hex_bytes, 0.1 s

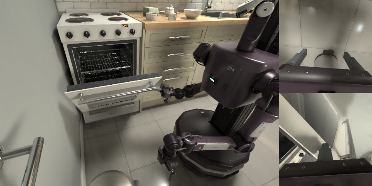R 99 537 807, -96 -26 -7, 6 3 -100, 0. L 157 767 378, -3 100 -5, 37 -4 -93, 110. Camera 1091, 2 59 81, 100 -3 0

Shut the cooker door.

79975A85B85F7C17E4F45800800800800800800000
